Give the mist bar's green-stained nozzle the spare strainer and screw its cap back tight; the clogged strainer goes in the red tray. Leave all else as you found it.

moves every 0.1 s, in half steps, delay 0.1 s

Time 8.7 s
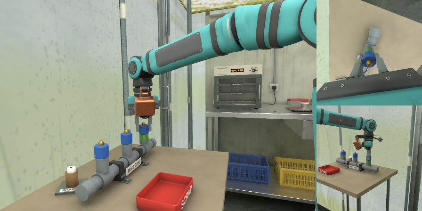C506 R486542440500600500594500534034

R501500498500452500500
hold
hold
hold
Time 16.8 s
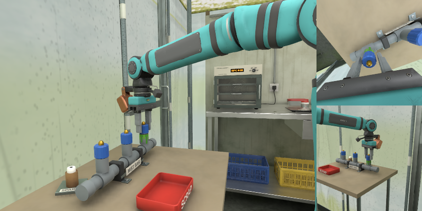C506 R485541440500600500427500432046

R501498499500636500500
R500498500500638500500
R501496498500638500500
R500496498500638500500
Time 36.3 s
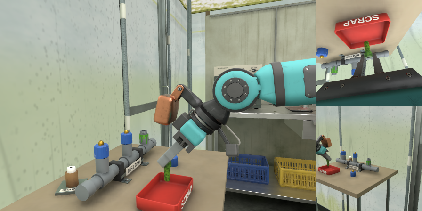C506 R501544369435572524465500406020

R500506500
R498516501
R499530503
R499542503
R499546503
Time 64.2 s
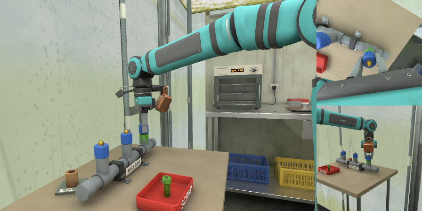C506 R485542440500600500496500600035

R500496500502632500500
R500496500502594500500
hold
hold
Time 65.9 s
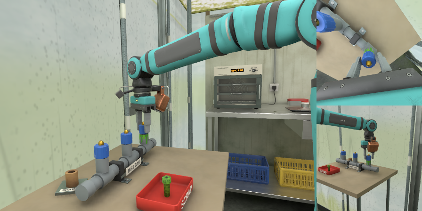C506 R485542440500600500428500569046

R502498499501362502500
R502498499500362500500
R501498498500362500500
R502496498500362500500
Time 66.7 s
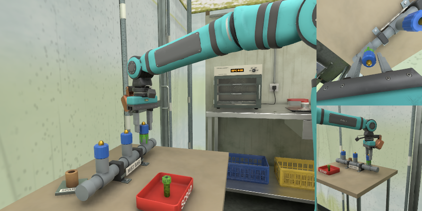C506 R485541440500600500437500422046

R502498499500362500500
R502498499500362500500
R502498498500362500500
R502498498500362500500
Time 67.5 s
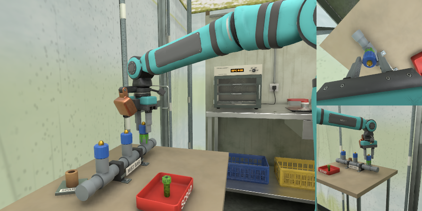C506 R485542440500600501576500435046

R502496499500498500460
R502496499500500500460
R502498499500500500460
R500498500500502500490
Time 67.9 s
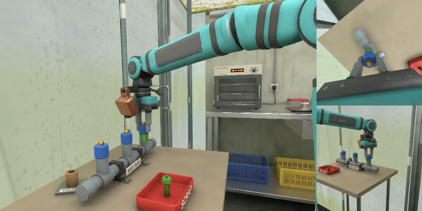C506 R486542440500600500577500436035

R500498500500508500490
R500498500500546500490
R500498500500592500500
R500498500500626500500
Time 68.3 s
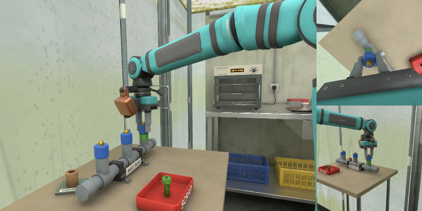C506 R486542440500600500561500421035

R500498500500638500500
R500498500499640502500
R500498500500640502500
R500498500500640502500
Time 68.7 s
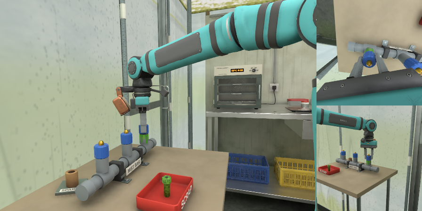C506 R486542440500600500483500402035

R500498500500640502500
R500498500501640502500
R500498500501640502500
R500498500501640501500
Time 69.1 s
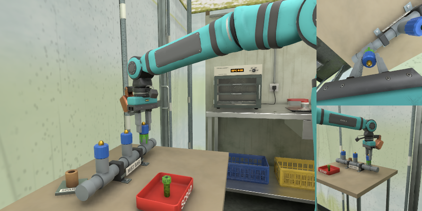C506 R486542440500600500415500447035

R500498500502640501500
R500498500502640501500
R500498500502640500500
R500498500502642500500
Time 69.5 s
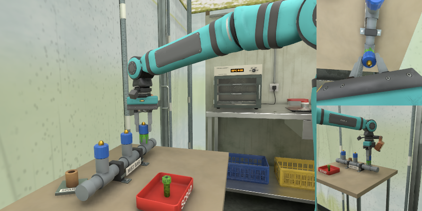C506 R486542440500600500404500527035

R500498500502642499500
R500498500502640499500
R500498500502640499500
R500498500500640500500
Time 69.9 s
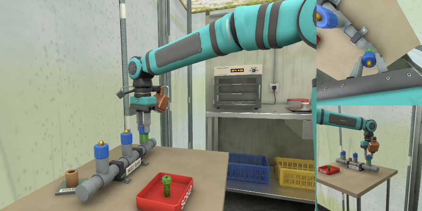C506 R486542440500600500456500590035

R500496500500640500500
R500496500500640500500
R500496500500632500500
R500496500500594500500
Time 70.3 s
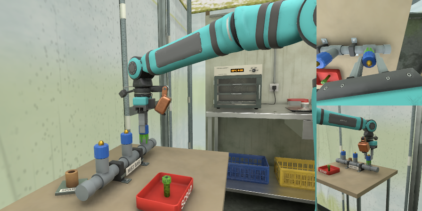C506 R486542440500600500536500593035

R500496500500550500500
hold
hold
hold
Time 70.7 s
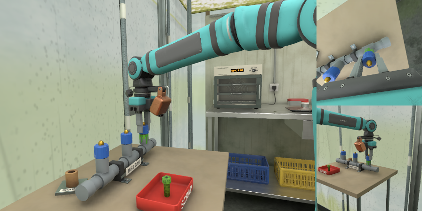C506 R486542440500600500555500583035

R500496500500498500511
R500496500500486500500
R500496500502448499500
R501498497502406499500
R503498496500376500500
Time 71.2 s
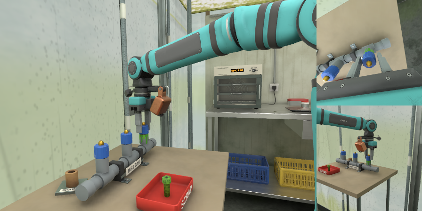C506 R485542440500600500540500591046

R501498497500364500500
R502498498500362500500
R500498498500362500500
R501498498500362500500
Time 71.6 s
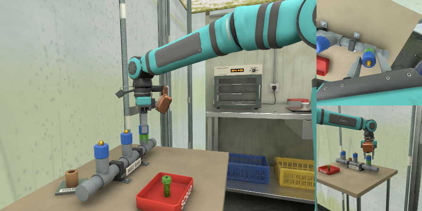C506 R485542440500600500462500592046

R501498498500362500500
R501498498502362501500
R503496498501364502500
R501496497502364499500
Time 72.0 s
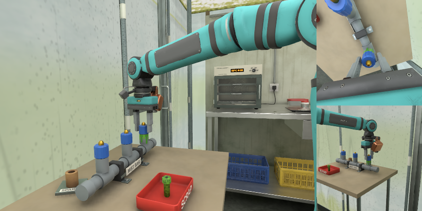C506 R485542440500600500406500534046

R501496498502364500500
R500498498500362500500
R502498498500362500500
R503498499500362500500
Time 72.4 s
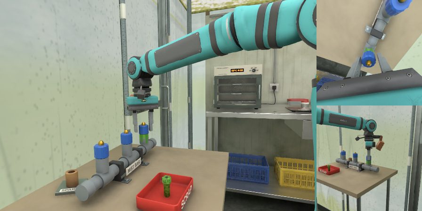C506 R485542440500600500411500454046

R501498498500362500500
R501498499500362500500
R502498499500362500500
R501498497500362500500
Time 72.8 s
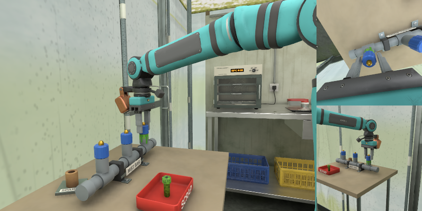C506 R485542440500600500474500403046

R502498498500362500500
R500498498500364500500
R501498498500370500500
R501496498500410500500
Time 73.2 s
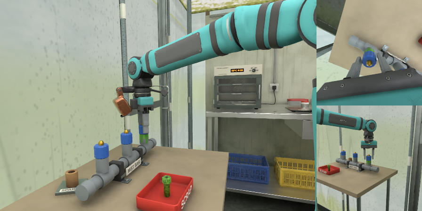C506 R485542440500600501554501416046

R501496498500452500500
hold
R502498499500498500460
R502498499500502500460
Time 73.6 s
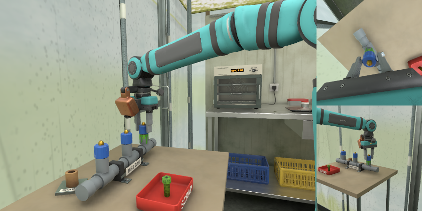C506 R485542440500600500577501436046

R502498499500502500463
hold
R500498500500508500500
R500498500500546500500
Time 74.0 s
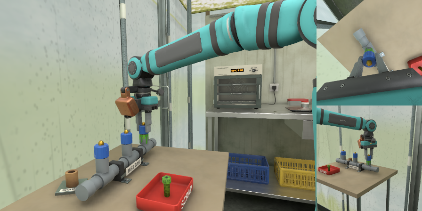C506 R486542440500600500576500435034

R500498500500592500500
R500498500500626500500
R500498500500638500500
R500498500500640500500
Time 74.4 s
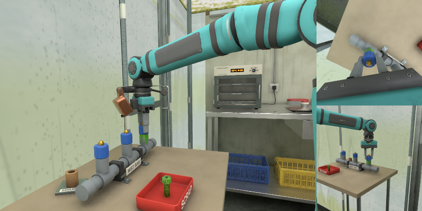C506 R486542440500600500524500403034

R500498500500640500500
R500498500500640502500
R500498500500640502500
R500498500501640502500
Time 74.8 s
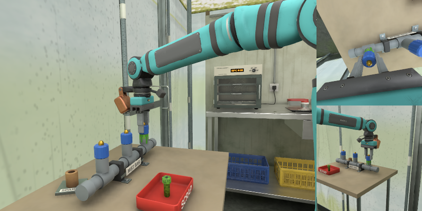C506 R486542440500600500444500417034

R500498500501640502500
R500498500501640501500
R500498500502640501500
R500498500502640501500
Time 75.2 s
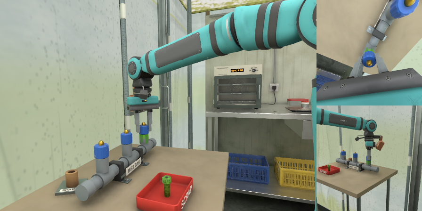C506 R486542440500600500400500496034

R500498500502640500500
R500498500502640502500
R500498500501642502500
R500498500501642502500
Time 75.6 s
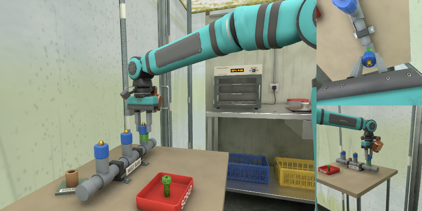C506 R486542440500600500423500564034

R500498500501640502500
R500498500502640501500
R500498500502640501500
R500498500502642500500
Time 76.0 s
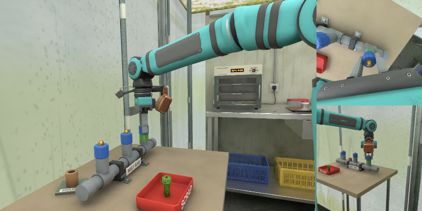C506 R486542440500600500495500600034

R500498500502636500500
R500498500500598500500
R502498499500556500500
hold
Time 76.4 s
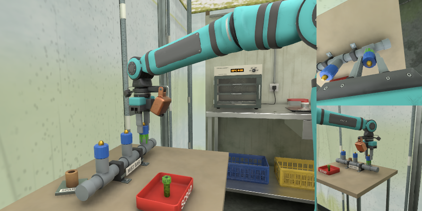C506 R485542440500600500552500585035

hold
hold
R502498499500502500517
hold
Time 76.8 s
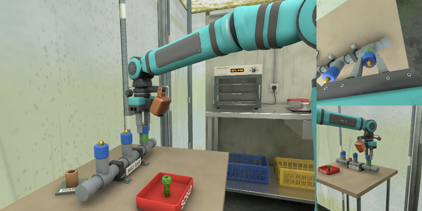C506 R485542440500600500554500584036

hold
hold
R501496497
R501486497
R501474497
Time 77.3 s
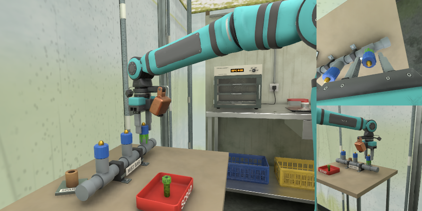C506 R485542440500600500555500584052

R502450496
R506430494500500500540
R513410487501500502540
R522402478500500500540
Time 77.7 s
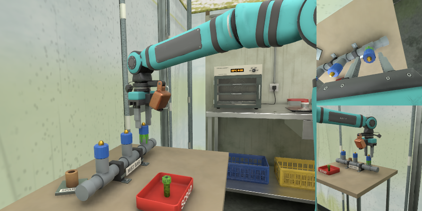C506 R486531440500600500555500583080

R530404469500500500530
R532412465
R528434470
R521452477
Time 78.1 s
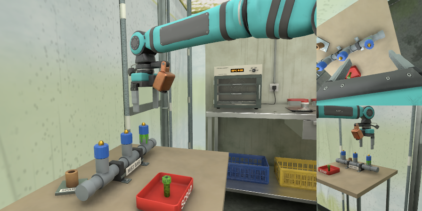C506 R491516434500600500555500583110

R511476488
hold
R503496498
hold
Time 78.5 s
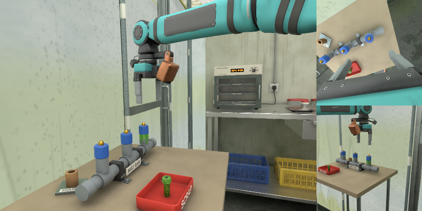C506 R492513433500600500555500583110

hold
hold
hold
hold
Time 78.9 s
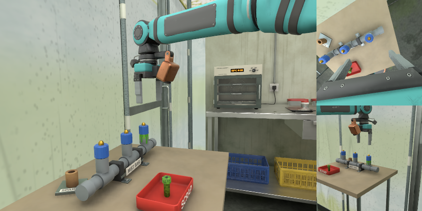C506 R492513433500600500555500583110

hold
hold
hold
hold
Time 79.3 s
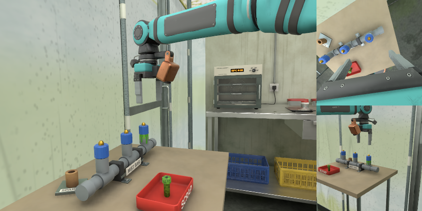C506 R492513433500600500555500583110

done
